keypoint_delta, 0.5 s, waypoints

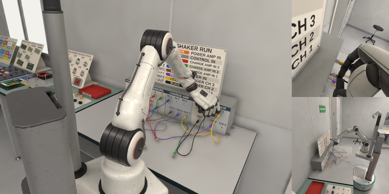R 370 590 1072, 19 96 21, 80 -3 -60, 0, tips 25 54 154, 27 80 156, 9 64 89, -15 60 80, -31 59 72. Base. Camera 705, 1 41 91, 100 -3 0

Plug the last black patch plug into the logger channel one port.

R505497508500500500500500500t505520489i503481489m500500500r500500500l501499501 B500500500
